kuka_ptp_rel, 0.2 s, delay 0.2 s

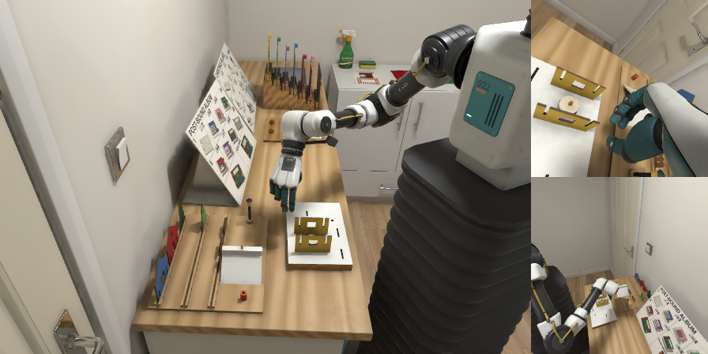R joints -12 43 124 61 -69 -30, 357 -272 119, 2 1 -100, 62 78 2, 16, tips 15 31 124, 24 62 125, 7 63 126, -10 41 66, -21 39 59. Torso joints 457. Base. Camera 748 494 810, -31 -76 -57, -92 38 0

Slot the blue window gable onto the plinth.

PTP_REL {A1 0.47, A2 -0.43, A3 -0.63, A4 -0.84, A5 0.01, A6 0.56}
GRIP(16.5)
